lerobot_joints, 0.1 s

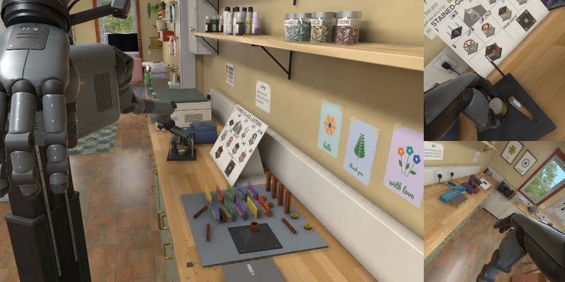R joints 62 114 -44 97 -100 91 -117, 479 -501 530, -1 0 -100, 50 -87 -1, 96, tips 17 -13 122, 29 106 123, 6 107 125, -18 107 121. L joints -31 43 55 47 88 -59 -73, 38 776 32, 0 1 -100, -93 -36 0, 36, tips 16 -18 124, 26 -71 125, 6 -70 123, -14 -43 56. Torso joints 848. Base. Camera 740 -762 660, -31 89 -32, 94 33 0
{"right_j1.pos": 62.1, "right_j2.pos": 113.8, "right_j3.pos": -43.8, "right_j4.pos": 97.3, "right_j5.pos": -100.3, "right_j6.pos": 90.9, "right_j7.pos": -117.3, "right_grip.pos": 100, "right_thumb_x.pos": 16.9, "right_thumb_y.pos": -12.7, "right_thumb_z.pos": 121.9, "right_index_x.pos": 29.1, "right_index_y.pos": 106.0, "right_index_z.pos": 123.5, "right_middle_x.pos": 5.6, "right_middle_y.pos": 107.0, "right_middle_z.pos": 124.6, "right_ring_x.pos": -18.0, "right_ring_y.pos": 106.8, "right_ring_z.pos": 121.1, "left_j1.pos": -30.9, "left_j2.pos": 42.7, "left_j3.pos": 54.8, "left_j4.pos": 47.4, "left_j5.pos": 87.9, "left_j6.pos": -59.0, "left_j7.pos": -72.5, "left_grip.pos": 38, "left_thumb_x.pos": 16.3, "left_thumb_y.pos": -17.9, "left_thumb_z.pos": 123.8, "left_index_x.pos": 25.7, "left_index_y.pos": -71.3, "left_index_z.pos": 124.8, "left_middle_x.pos": 5.6, "left_middle_y.pos": -70.0, "left_middle_z.pos": 122.9, "left_ring_x.pos": -13.6, "left_ring_y.pos": -43.1, "left_ring_z.pos": 56.2, "t1.pos": 848.1, "forward.pos": 0.0, "left.pos": 0.0, "turn_left.pos": 0.0}

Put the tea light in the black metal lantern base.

{"right_j1.pos": 62.2, "right_j2.pos": 113.6, "right_j3.pos": -43.7, "right_j4.pos": 97.3, "right_j5.pos": -100.4, "right_j6.pos": 91.1, "right_j7.pos": -117.2, "right_grip.pos": 100, "right_thumb_x.pos": 16.8, "right_thumb_y.pos": -12.7, "right_thumb_z.pos": 121.9, "right_index_x.pos": 29.1, "right_index_y.pos": 105.9, "right_index_z.pos": 123.5, "right_middle_x.pos": 5.6, "right_middle_y.pos": 107.0, "right_middle_z.pos": 124.6, "right_ring_x.pos": -18.0, "right_ring_y.pos": 106.8, "right_ring_z.pos": 121.1, "left_j1.pos": -30.5, "left_j2.pos": 43.0, "left_j3.pos": 54.7, "left_j4.pos": 46.6, "left_j5.pos": 87.9, "left_j6.pos": -59.0, "left_j7.pos": -72.8, "left_grip.pos": 62, "left_thumb_x.pos": 16.3, "left_thumb_y.pos": -8.2, "left_thumb_z.pos": 123.3, "left_index_x.pos": 26.8, "left_index_y.pos": -85.2, "left_index_z.pos": 124.3, "left_middle_x.pos": 5.6, "left_middle_y.pos": -86.5, "left_middle_z.pos": 124.4, "left_ring_x.pos": -13.6, "left_ring_y.pos": -42.0, "left_ring_z.pos": 61.4, "t1.pos": 848.0, "forward.pos": 0.0, "left.pos": 0.0, "turn_left.pos": 0.0}
